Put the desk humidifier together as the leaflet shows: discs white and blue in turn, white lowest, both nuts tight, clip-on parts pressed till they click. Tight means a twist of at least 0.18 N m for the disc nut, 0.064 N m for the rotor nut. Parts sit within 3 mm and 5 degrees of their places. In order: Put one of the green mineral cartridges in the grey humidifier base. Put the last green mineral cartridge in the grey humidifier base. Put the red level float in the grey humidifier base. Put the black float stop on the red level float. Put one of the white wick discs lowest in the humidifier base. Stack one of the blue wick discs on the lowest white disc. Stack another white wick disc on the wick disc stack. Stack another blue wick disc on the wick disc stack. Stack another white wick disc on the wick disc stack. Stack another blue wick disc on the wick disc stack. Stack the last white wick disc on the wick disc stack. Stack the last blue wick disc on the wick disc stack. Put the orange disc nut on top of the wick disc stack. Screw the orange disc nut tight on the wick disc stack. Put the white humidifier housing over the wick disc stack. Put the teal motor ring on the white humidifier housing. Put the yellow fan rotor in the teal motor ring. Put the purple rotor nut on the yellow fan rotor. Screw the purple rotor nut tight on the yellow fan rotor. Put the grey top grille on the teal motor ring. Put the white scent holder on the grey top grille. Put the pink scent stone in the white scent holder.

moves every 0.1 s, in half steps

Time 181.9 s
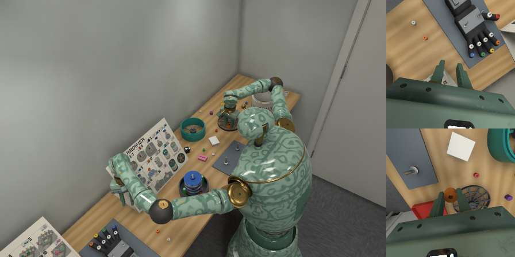C544 R537788549500600500421500561029e603735577 L408775412503594466400500491028e456730378

B500541500
B501531500
B501519499
hold
hold
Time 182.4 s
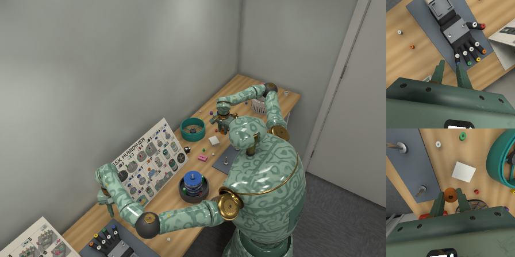C544 R528788538500600500421500561029e594735566 L399775401503594466400500491028e447730367

hold
hold
hold
hold
R502496498
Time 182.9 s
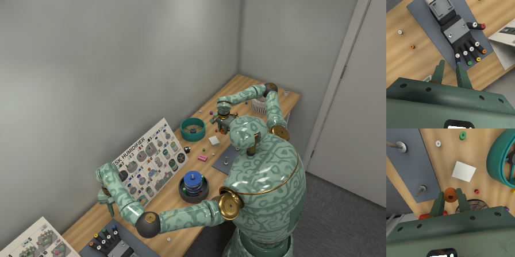C544 R528788538500600500421500561029e595735567 L399775401503594466400500491028e447730367

R497482492500496500500
R489466481500490500500
R473454456500480500500
R459448431500470500500
R447450408500458500500
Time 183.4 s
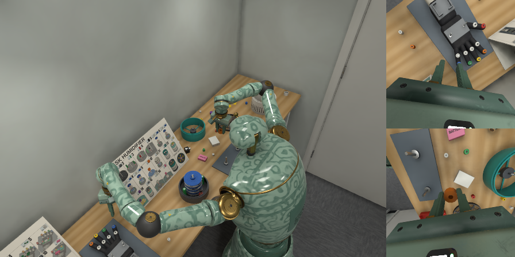C544 R523779529500600501413500550029e585729565 L400775401503594466400500491028e447730367

R440454396500448500500
R438460390498442500500
R435466389498438502500
R435470387498436502500
R435474385498436500500
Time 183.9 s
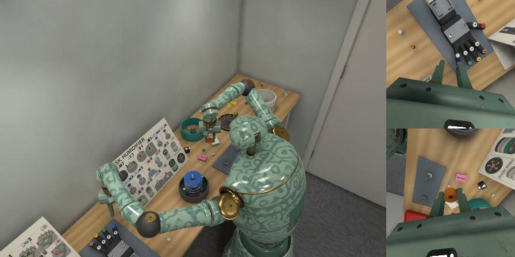C544 R506769501500600501400500498029e556718552 L400775401503594466400500492028e447730367

R433480385498438500500
R433484385498440502500
R433490387500444502500
R436498391500450502500
R445508404498462502500
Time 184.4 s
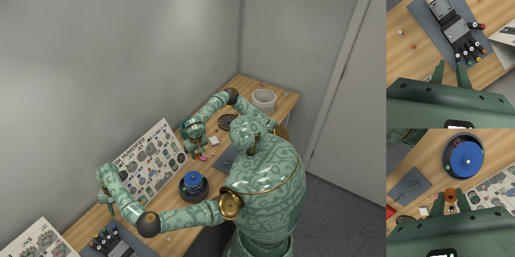C544 R489765470501600501415501447029e533714527 L399775401503594466400500492028e447730367

R456516425498476502500
R470524452498488502500
R482528471
R491522487
R498514496500500502500
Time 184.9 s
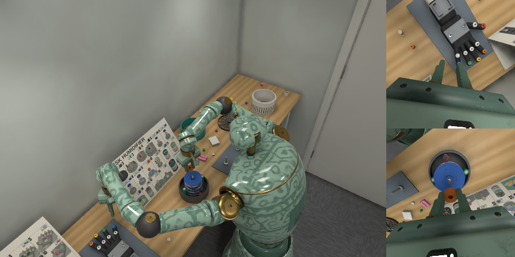C544 R481771458501600500422500438029e525717515 L399775401503594466400500492028e447730367

hold
R502502500
hold
hold
hold
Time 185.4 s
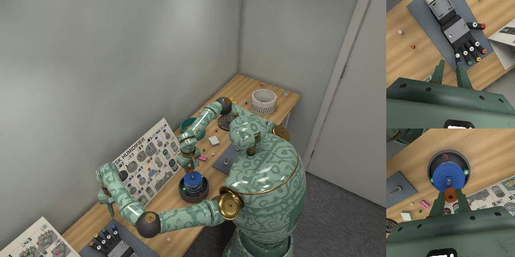C544 R481772458500600500422500438029e525718516 L399775401503594466400500491028e447730367

R509502491
R517506481
R519512481
R513518485
R508514493
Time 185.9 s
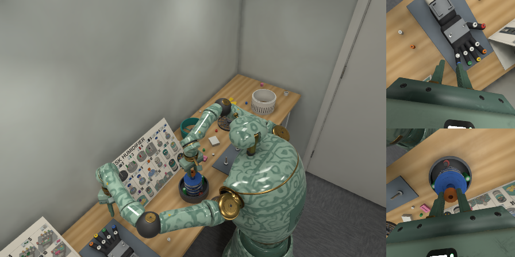C544 R484776454500600500422500438029e524719515 L399775401503594466400500491028e447730367

R504508498
hold
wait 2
R500500500
R500506500
R502510500
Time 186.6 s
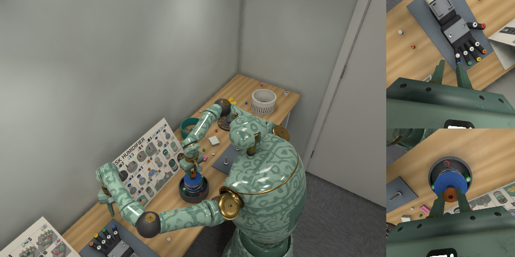C544 R484777454500600500422500438029e523720515 L399775401503594466400500491028e447730367

R502510500
R502510500
R502510498
R502510498
R502514498
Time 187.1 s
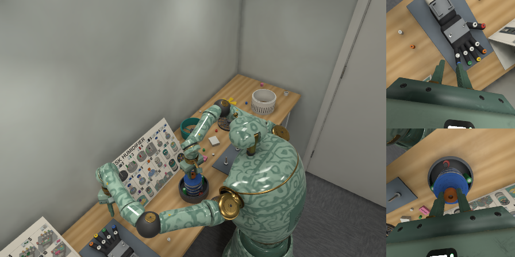C544 R485779454500600500422500438029e523721515 L399775401503594466400500491028e447730367

R502498500500500500500
hold
hold
hold
hold
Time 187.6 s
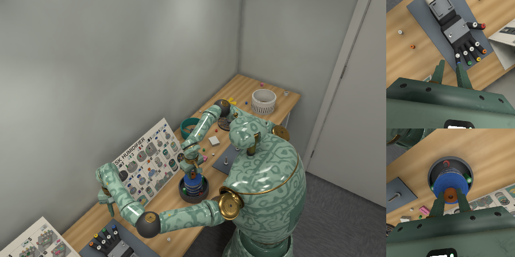C544 R485779454500600500422500438029e523721515 L399775401503594466400500491028e447730367

hold
R500500498498546502500
R500502498498594502500
R500502498498614502500
R500502498498614502500
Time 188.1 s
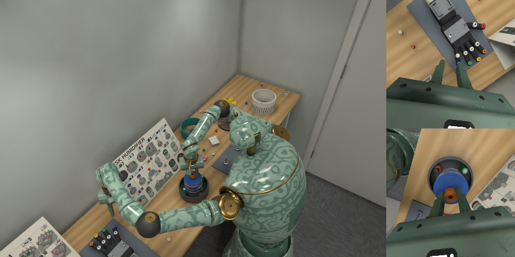C544 R484779454501600501400501498029e523722515 L399775401503594466400500491028e447730367

R500502498498612504500
R500502498498614504500
R500502500498614504500e494520506
R500502500498612502500
R500502500500612502500
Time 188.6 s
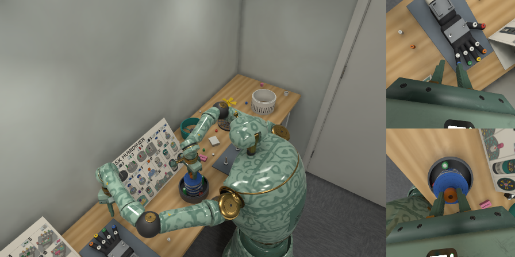C544 R484779454501600500449500586029e521725516 L400775401503594466400500491028e447729367

R500502500500614502500
R502502500500614502500
R502502500500614502500
R502502500500614502500
R502504500500614502500
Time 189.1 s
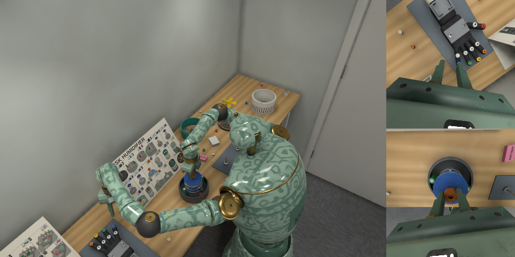C544 R484779455501600500550499587029e520728516 L399775401503594466400500491028e447729367

R502504500500614502500e492526503
R504504498500614502500
R504504498498614502500
R504504498498612502500
R504504498500614502500
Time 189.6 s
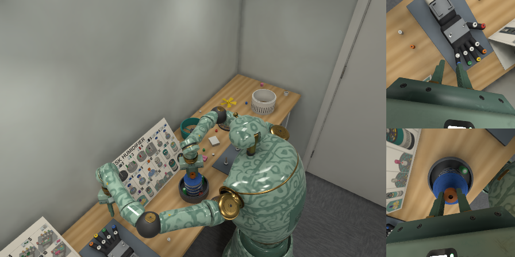C544 R484779455501600500600499500029e519734517 L399775401503594466400500491028e447730367

R504504498498614502500
R504504498498614502500
R504504498500604502500e494536500
R504504496500568502500
R502504498
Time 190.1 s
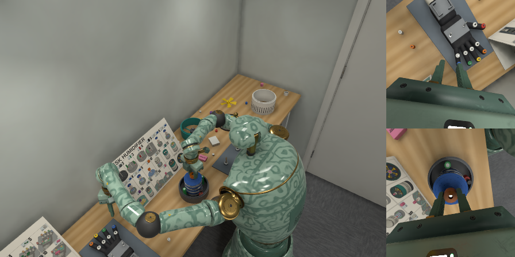C544 R485779455500600500569500427029e518740517 L399775401503594466400500491028e447730367

R502504498500504500500
hold
R502498500
hold
hold
hold
R502498500500500500500
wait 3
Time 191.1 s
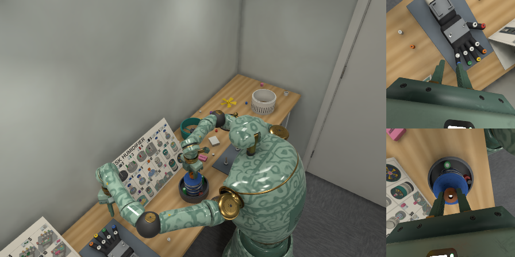C544 R484779455501600499567499426029e518740517 L399775401503594466400500491028e447730367

R502498500500500500515
R502498500500500500511
hold
hold
hold
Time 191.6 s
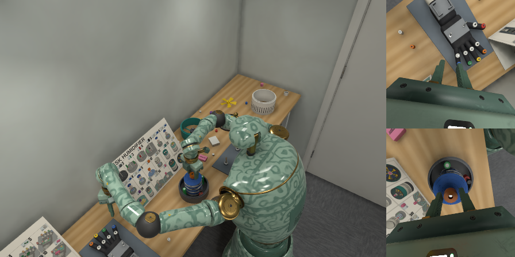C544 R484779455501600499567499426040e518740517 L399775401503594466400500491028e447730367

R502500498500470500500
R500502498500426500500
R500500498500396500500
R500498500500388500500
R500498500502388500500
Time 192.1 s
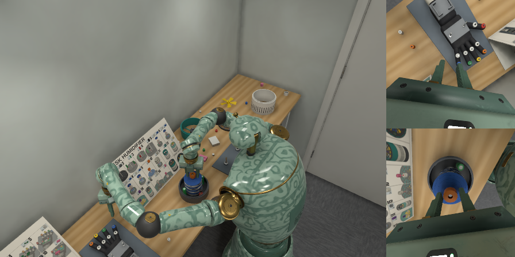C544 R484779455501600500600499495040e519736517 L399775401503594466400500491028e447730367

R500498500502388500500
R500498500500388500500
R500500500500388500500e504488502
R500498498500388500500
R500498498500386500500
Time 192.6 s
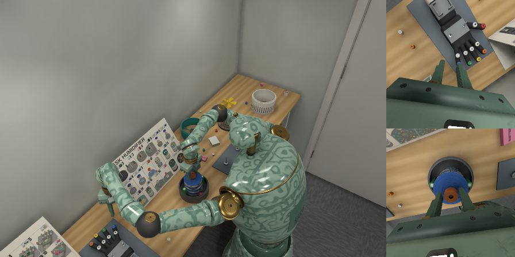C544 R484779455501600500555499584040e520730516 L399775401503594466400500491028e447730367

R500498498502388500500
R502498498502388500500
R502500498500388500500
R502500500500388500500
R500498500500388500500e502494500
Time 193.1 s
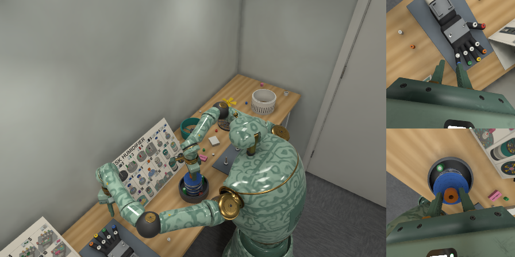C544 R484779454500600501454499589040e521725516 L399775401503594466400500491028e447730367

R502498498500386500500
R502498498502388500500
R502498498502388500500
R502498498502386500500
R504500500500388500500
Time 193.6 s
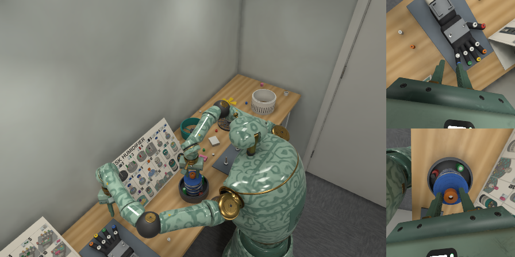C544 R484779454499600500400499505040e522722515 L399775401503594466400500491028e447730367

R502500502500388500500
R502498500502386500500
R502498500502388500500e500500502
R502498500502388498500
R502500502502388498500
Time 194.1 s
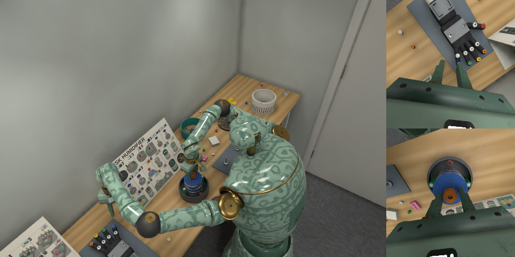C544 R484779454500600500446499416040e523721515 L399775401503594466400500491028e447730367

R502498502502388500500
R502498500500416500500
R502498500500460500500
hold
hold
R500500500
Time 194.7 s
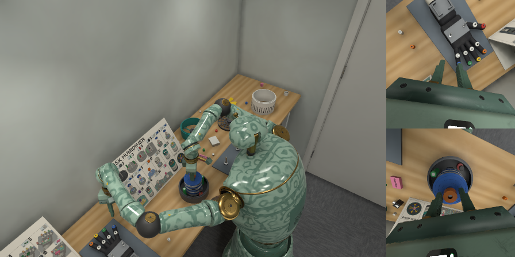C544 R485779454500600499492499400040e524720515 L399775401503594466400500491028e447730367

R498500500500502500487
hold
R502498500500500500500
hold
R502498498500508500500
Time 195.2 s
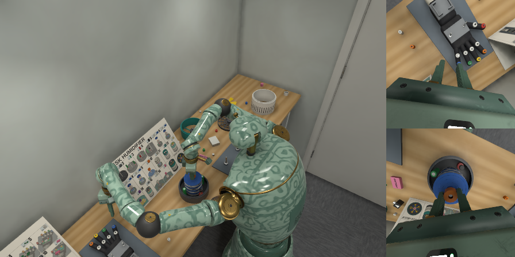C544 R484779455500600499491499400029e524720515 L399775401503594466400500491028e447730367

R500500498500546500500
R500502498500588500500
R500502498498610500500
R500502498498612500500
R502502500498612500500
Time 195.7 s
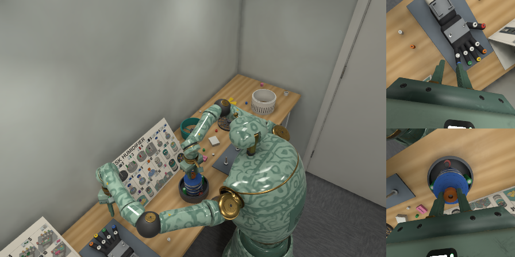C544 R484779455500600500419500441029e523720515 L400775401503594466400500491028e447730367

R502502500498612502500e494512504
R502502500498614502500
R502502500498612500500
R502502500498612500500
R502502500500614500500
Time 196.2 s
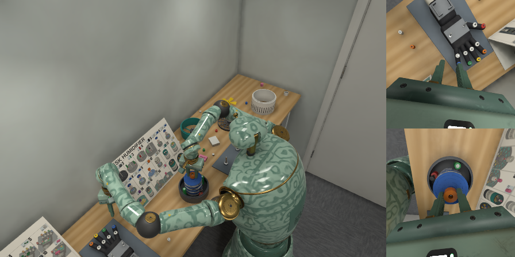C544 R484779455500600500409500541029e522723516 L399775401503594466400500491028e447730367

R502502500500612500500e494518502
R502502500498612500500
R502502500498614502500
R504502500500612500500
R504502500500614500500
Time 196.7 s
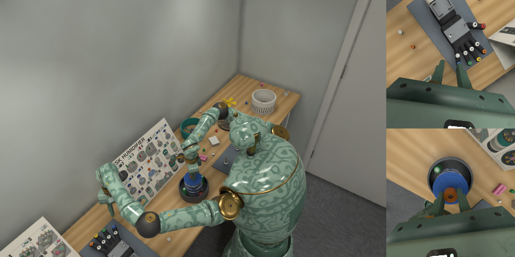C544 R484779455500600501489499599029e521726516 L399775401503594466400500491028e447730367

R504502498498614500500
R504502498498612500500
R504502498498614500500
R504502498498612500500e492528503
R504502498498612500500
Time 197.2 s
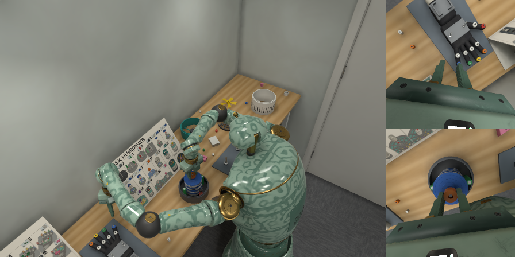C544 R484779455500600500574500567029e520731517 L399775401503594466400500491028e447730367

R504502498498614500500
R504502498498612500500
R504502498498612500500
R504502498498612500500
R504502498498612500500
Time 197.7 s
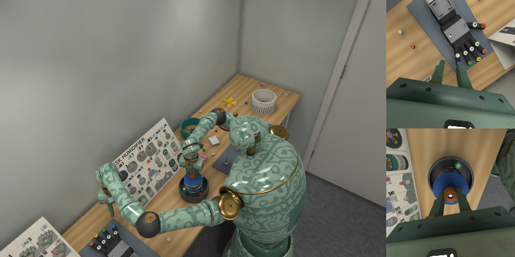C544 R484779455500600500591500459029e519736517 L399775401503594466400500491028e447730367

R504502498498604500500
R504502498498566498500
R504502498500526498500
hold
hold
R502498500500500500500
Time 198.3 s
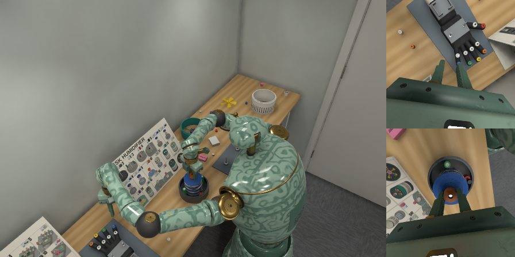C544 R484779455500600500568500426029e518739517 L399775401503594466400500491028e447730367

hold
hold
hold
R502498500500500500511
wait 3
R500500498500496500500
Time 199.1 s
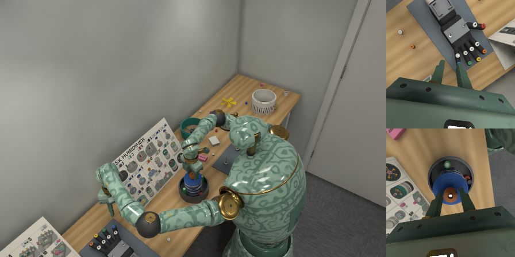C544 R484779455500600500568500426040e518739517 L399775401503594466400500491028e447730367

R502500498500460500500
R504500498500416500500
R502498500500394500500
R500498500502388500500
R500498500502386500500
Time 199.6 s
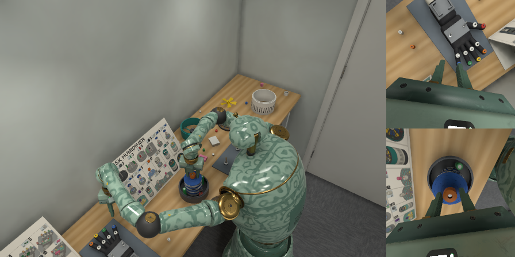C544 R484780455501600500599499489040e519734517 L399775401503594466400500491028e447730367

R502498498500388500500
R502498500500386500500
R500498500502388500500e504488500
R500500500502388500500
R500500500500388500500
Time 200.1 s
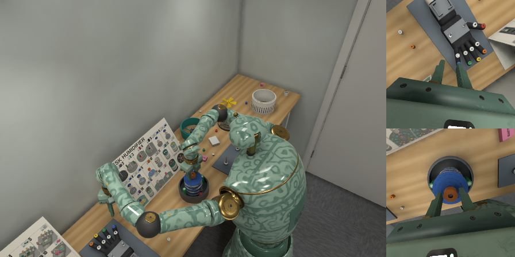C544 R484780454500600501559499581040e520730516 L399775401503594466400500491028e447730367

R502498500500386500500
R502498500502386500500
R500498500502388500500
R500498500500388500500
R500498500500388500500
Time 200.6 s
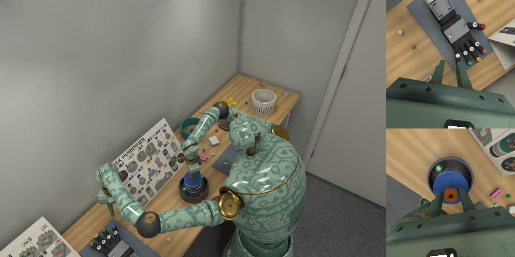C544 R484780455500600501460499591040e522725516 L399775401503594466400500491028e447730367

R502498500502386500500e502494500
R502498500502386500500
R500500500502386500500
R500498500500390500500
R502498498500390498500
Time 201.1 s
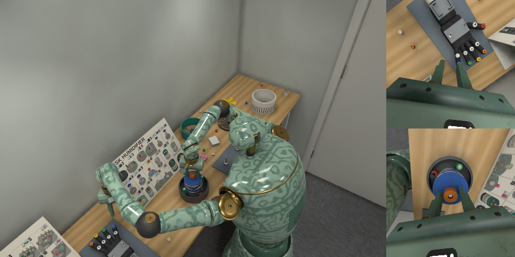C544 R484780455499600500402499520040e523722516 L399775401503594466400500492028e447730367

R502498500502386498500
R500500500502386500500
R502500500502388500500
R502498500500390500500
R502498500500388500500
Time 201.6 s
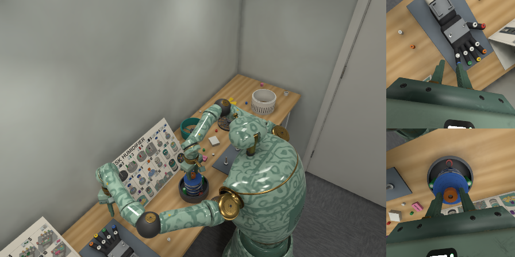C544 R484780454500600499441499419040e524720515 L399775401503594466400500491028e447730367

R500498500502390500500
R500500500502426500500
R502500498500468500500
R502500500500494500500
R502498500
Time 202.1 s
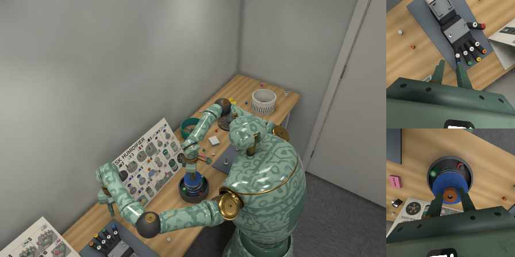C544 R484780455500600499493499400040e524719515 L399775401503594466400500491028e447730367

hold
hold
R500500498500500500487
hold
hold
R502498498
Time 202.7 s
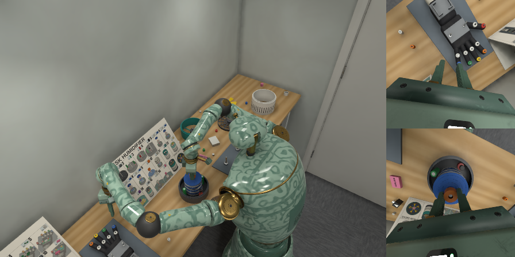C544 R484780455500600499493499400029e524719515 L399775401503594466400500492028e447730367

R502498498500504500500
R502500498500538500500e496510504
R502502498500580500500
R502502498498604500500
R500502498498612500500
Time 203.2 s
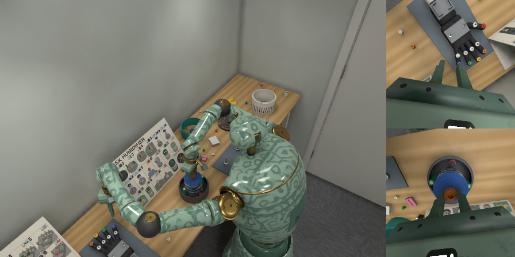C544 R484780455500600500438500421029e523721515 L400775401503594466400500491028e447729367

R502502498498614500500
R502502498498612502500
R502502498498612502500
R502502498498612500500
R502502498498612500500
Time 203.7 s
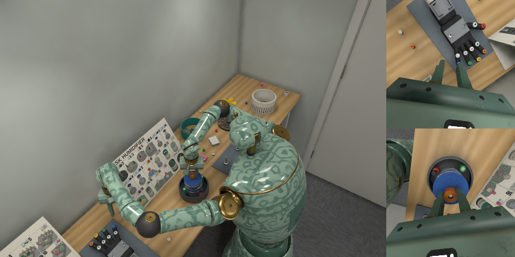C544 R484780454500600500401500514029e523722515 L399775401503594466400500491028e447730367

R502502498498614502500
R502502498498612502500
R502502498498612500500
R502502498498612500500e492522503
R504502498498612502500
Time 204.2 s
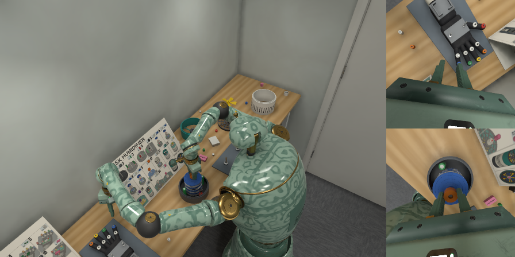C544 R484780455500600501461499592029e522725516 L399775401503594466400500491028e447730367

R504502498498614502500
R504502498498612500500
R504502498498612500500
R504502498498614500500
R504502498498612500500
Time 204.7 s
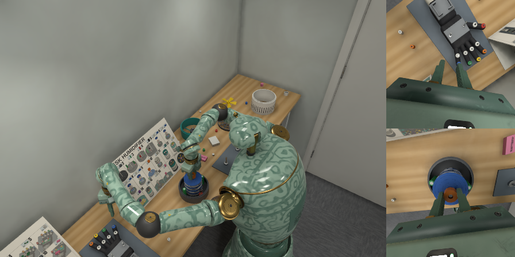C544 R484780455500600501560500580029e520729517 L399775401503594466400500491028e447730367

R504502496498612500500
R504502496498612500500
R504502496498612500500
R504502496498612500500e492530501
R504502496498612500500
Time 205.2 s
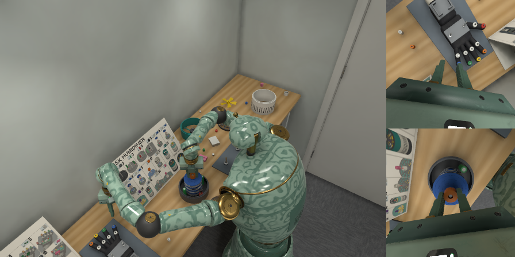C544 R484780455500600501599500489029e519734517 L399775401503594466400500492028e447730367

R504502496496612500500
R504502496498608500500
R504502496498574500500
R502502498498532500500
hold
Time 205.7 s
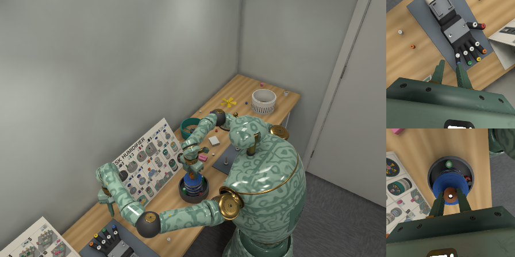C544 R484780455500600500573500431029e518738517 L399775401503594466400500491028e447730367

hold
R502498500500500500500
hold
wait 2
R502498498500500500511
hold
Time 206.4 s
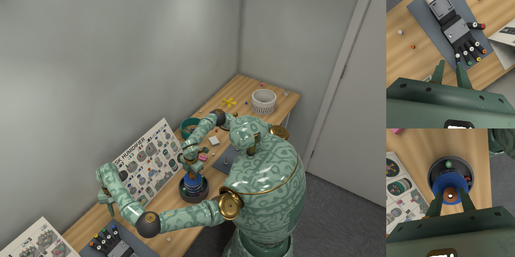C544 R484780455500600500573500431040e518738517 L399775401503594466400500491028e447730367

hold
R502500500500470500500
R502500498500426498500
R502500498500398500500
R502498500500390500500
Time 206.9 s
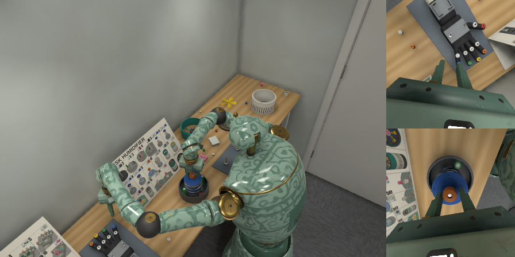C544 R484780454501600500598499480040e519735517 L399775401503594466400500491028e447730367

R502498500502388500500
R500498500502388500500
R500498500500388500500
R500498500500388500500e504486500
R502498500502388500500
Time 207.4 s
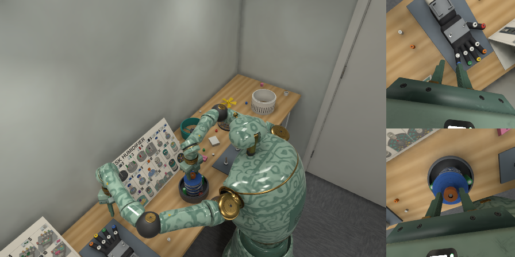C544 R484780454501600500566499575040e520729517 L399775401503594466400500491028e447730367

R502500500502388500500
R502498500500388500500
R500498500500388500500
R500500500502390500500
R500498498502388500500e502494498
